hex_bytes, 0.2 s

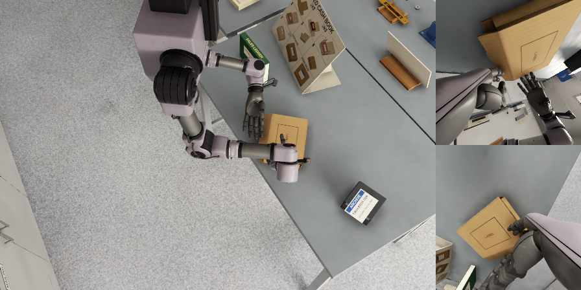R 184 1467 770, -7 19 98, 2 98 -19, 96, tips 15 -13 123, 26 105 124, 5 106 125, -16 106 121, -40 102 103. L 114 1446 877, 11 -36 -93, 14 -92 38, 39, tips 25 -83 93, 29 -135 105, 5 -137 117, -19 -136 106, -44 -122 85. Base. Camera 1581, -4 88 47, 100 5 0

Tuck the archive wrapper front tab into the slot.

80080080080080080000080080080080080080080080E7FC80080080080080080082D78F7DA8027F07FA987800800800800800800800800800800800800800800800800800800
